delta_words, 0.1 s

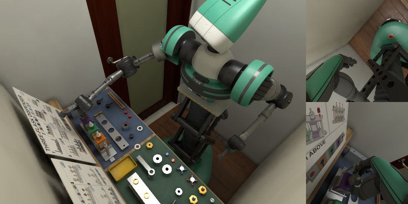R -383 842 633, 1 100 1, -58 0 81, 28, tips 15 25 125, 24 68 125, 6 67 126, -10 43 56, -22 42 51. L 411 1012 567, -25 56 79, -64 -71 30, 96, tips 15 12 123, 21 -106 124, 4 -106 125, -13 -107 122, -28 -104 102. Base. Camera 1846, 0 76 66, 100 0 0

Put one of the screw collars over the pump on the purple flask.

R up 1 away 1 ccw 23 open 7t500496500i499505500m500506500r500499502l500499502 L away 1 B500500500
